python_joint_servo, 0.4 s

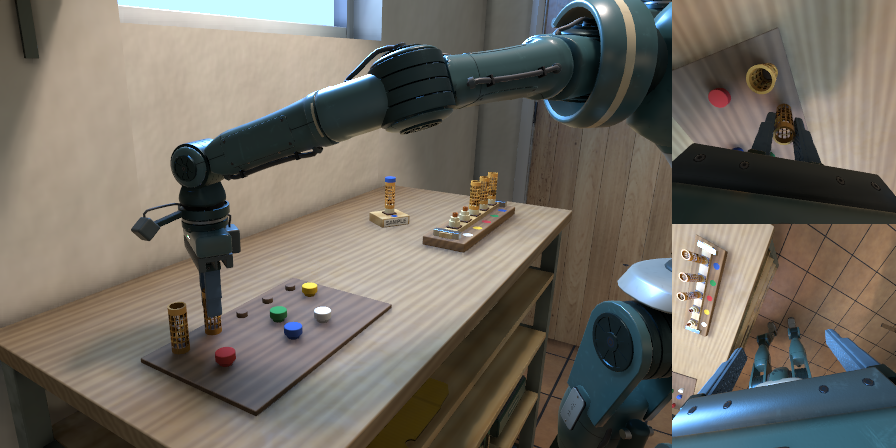R joints 116 35 -86 103 -65 103 -109, 399 -121 377, 0 0 -100, 0 -100 0, 110. L joints 98 121 -118 59 -82 70 -132, 30 763 55, 1 0 -100, 94 34 1, 25. Torso joints 478. Base. Camera -690 648 392, 95 -9 -29, -10 -100 0
right.servo_j([2.016, 0.610, -1.500, 1.792, -1.134, 1.797, -1.894])
right.gripper.move(0.110)
left.servo_j([1.714, 2.104, -2.061, 1.031, -1.427, 1.213, -2.311])
left.gripper.move(0.025)
torso.move(0.478)
base.move(0.000, 0.000, 0.000)

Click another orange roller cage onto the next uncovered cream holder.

right.servo_j([2.010, 0.613, -1.503, 1.798, -1.139, 1.790, -1.893])
left.servo_j([1.672, 2.147, -1.959, 1.156, -1.486, 1.263, -2.241])
left.gripper.move(0.022)
torso.move(0.482)
